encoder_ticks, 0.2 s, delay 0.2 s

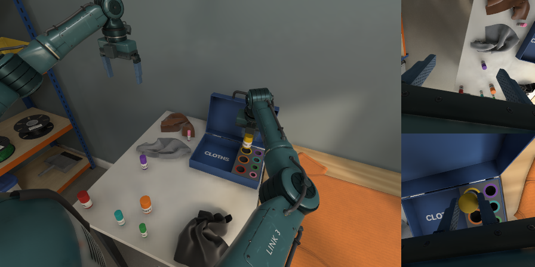R joints 81 23 -68 49 63 -81 24, 691 -230 124, 34 -1 -94, -1 -100 0, 33. L joints 103 21 -71 44 82 -115 24, 595 229 309, 0 0 -100, 0 -100 0, 110. Torso joints 363. Base. Camera 78 -235 605, 73 24 -64, 35 -93 5
2974,2305,1273,2609,2769,1130,2326,33,3222,2285,1236,2554,2980,738,2320,110,363,0,0,2048

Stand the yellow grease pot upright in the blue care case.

2965,2308,1273,2613,2765,1138,2328,29,3222,2285,1236,2554,2980,738,2320,110,363,0,0,2048
